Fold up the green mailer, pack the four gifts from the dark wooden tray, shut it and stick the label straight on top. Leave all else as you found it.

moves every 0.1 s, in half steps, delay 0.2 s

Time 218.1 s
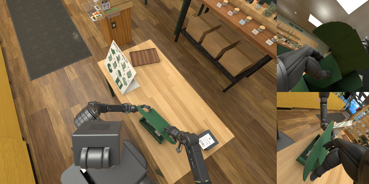C564 R556746290506600493433509573080t513489603i518590604m503589605r489590602l477588586e580704204 L523767336576504435445556438030t513483604i518441605m503439605r490438602l477441592e426733332

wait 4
R499500496
hold
hold
hold
R497500497 L484500515m500501500r499500500l499500500
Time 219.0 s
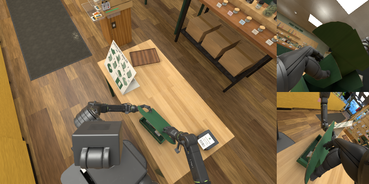C564 R555747290506600493433509573080t513489603i518590604m503589605r489590602l477588586e579704204 L523767336576504435445556438030t513483604i518441605m503439605r490438602l477441592e425733332

R494502495 L468502533t500507502i500493502m500494501r499494501l499494500
R494504495 L454500547t500518501i500482502m500482501r500486502l499483499
R492506494 L449500553t500523499i500473499m500477500r500475500l498474495
R486516488 L447498554504500499500t500522497i500480498m500480499r500480499l500481496
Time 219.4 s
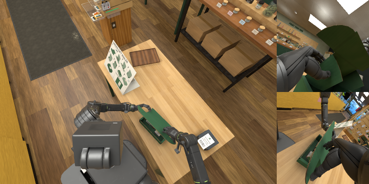C564 R555747289506600494433509573080t513489603i517590604m503589605r489590602l477588586e579704204 L520768339576504435444555438037t513487605i518437606m503437606r489435603l476438592e425732333

R477528480i501499500 L449496551509504502500i500487497m500486498r500486498l501489496
R472540475 L451490546523512508500t500506499l501495497
R469546472 L455484539538522514500
R471552473 L460478533552532520500
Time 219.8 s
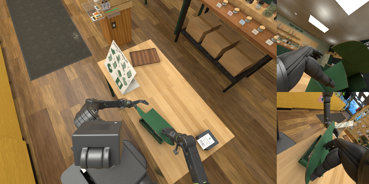C564 R553749288506600494433509573080t513489603i517590604m503589605r489590602l477588586e579705202 L513768346576505435444556439080t513510603i518414605m503414606r489412603l476415588e422729336

R473554473 L462474526563538523500
R474558475 L463472524568540525500
R476558476i500499501 L464472519572542524500
R479560479 L467476510573544526500
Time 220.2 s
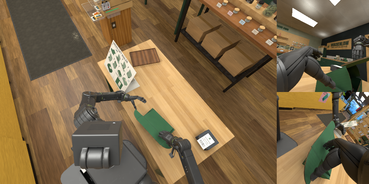C564 R548758284506600494433509573080t513489603i518590604m503589605r489590602l477588586e576707199 L506765352562533429430563467080t513511603i518411604m503411605r489410602l477415587e418721345

R482560482 L472482496573544526500
R483562484 L480490475573544526500
R486562488 L486498454573542526500
R490560488i500499500 L494510431573542526500
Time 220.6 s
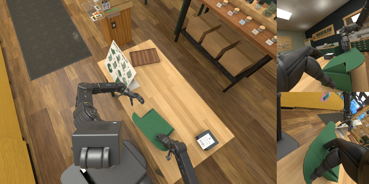C564 R545767281506600494433509573080t513489603i518589604m503589605r489590602l477588586e573710196 L500763354539567437418556509080t513511603i518411604m503411605r489410602l477415587e414708354

R493554492 L501518414573544526500
R496548493 L506522402573544526500e519472521
R496542495i500501500 L507524400572544524500
R497530497 L508526403569540521500
